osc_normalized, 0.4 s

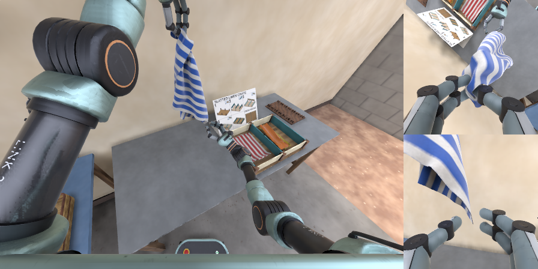R 680 -50 311, 68 69 25, 71 -70 0, 26, tips 0 -22 146, 12 21 147, -12 21 147. L 681 72 748, 35 -11 -93, -83 42 -36, 0, tips 0 7 145, 12 -7 145, -12 -4 147. Base. Head 0 48. Camera 131 0 852, 67 0 -74, 0 -100 0

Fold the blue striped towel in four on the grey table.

[0.116, 0.137, 0.040, 0.000, 0.000, 0.000, 0.59, 0.000, 0.000, 0.000, 0.000, 0.000, 0.000, 0.000, 0.000, 0.000, 0.000, 0.000, 0.000, 0.000, 0.000, 0.000, 1.00, 0.000, 0.000, 0.000, 0.000, 0.000, 0.000, 0.000, 0.000, 0.000, 0.000, 0.000, 0.000, 0.000, 0.000]
